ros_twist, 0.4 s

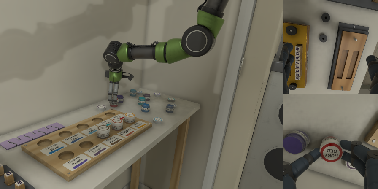R 537 -215 37, -1 2 -100, -50 87 2, 32, tips 0 -25 143, 12 23 146, -12 24 146. L 409 639 118, -7 -8 -99, -100 -5 7, 126, tips 0 75 145, 12 -74 147, -12 -74 147. Base. Camera -63 523 378, 49 -81 -31, -84 -54 8

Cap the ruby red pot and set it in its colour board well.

right_twist: {linear: {x: -0.049, y: 0.081, z: 0.112}, angular: {x: 0.00, y: 0.00, z: 0.00}}
right_gripper: {position: 0.017}
right_thumb: {thumb_x: 0.000, thumb_y: -0.018, thumb_z: 0.013}
right_index: {index_x: 0.000, index_y: 0.013, index_z: 0.006}
right_middle: {middle_x: 0.000, middle_y: 0.015, middle_z: 0.007}
left_twist: {linear: {x: 0.001, y: 0.001, z: -0.001}, angular: {x: 0.00, y: 0.00, z: 0.00}}
left_gripper: {position: 0.126}
left_thumb: {thumb_x: 0.000, thumb_y: 0.000, thumb_z: 0.000}
left_index: {index_x: 0.000, index_y: 0.000, index_z: 0.000}
left_middle: {middle_x: 0.000, middle_y: 0.000, middle_z: 0.000}
cmd_vel: {linear: {x: 0.000, y: 0.000}, angular: {z: 0.000}}
